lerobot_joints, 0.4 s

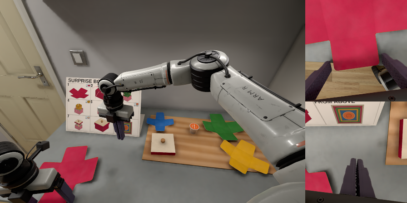R joints 101 18 -113 72 -74 75 -85, 549 -110 105, 0 0 -100, -70 -71 0, 3. L joints 90 37 -110 97 88 -70 37, 465 175 20, 0 0 -100, -40 -92 0, 115. Torso joints 363. Base. Camera 147 -44 551, 72 -41 -56, -50 -87 0
{"right_j1.pos": 100.6, "right_j2.pos": 18.2, "right_j3.pos": -112.6, "right_j4.pos": 72.2, "right_j5.pos": -74.1, "right_j6.pos": 75.2, "right_j7.pos": -85.3, "right_grip.pos": 2, "left_j1.pos": 90.0, "left_j2.pos": 36.8, "left_j3.pos": -109.8, "left_j4.pos": 96.9, "left_j5.pos": 87.7, "left_j6.pos": -70.4, "left_j7.pos": 36.8, "left_grip.pos": 90, "t1.pos": 362.8, "forward.pos": 0.0, "left.pos": 0.0, "turn_left.pos": 0.0}

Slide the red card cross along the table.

{"right_j1.pos": 100.6, "right_j2.pos": 18.2, "right_j3.pos": -112.6, "right_j4.pos": 72.2, "right_j5.pos": -74.1, "right_j6.pos": 75.2, "right_j7.pos": -85.3, "right_grip.pos": 5, "left_j1.pos": 89.5, "left_j2.pos": 36.7, "left_j3.pos": -109.9, "left_j4.pos": 96.7, "left_j5.pos": 87.3, "left_j6.pos": -70.0, "left_j7.pos": 36.9, "left_grip.pos": 87, "t1.pos": 362.6, "forward.pos": -0.2, "left.pos": 0.0, "turn_left.pos": 0.0}
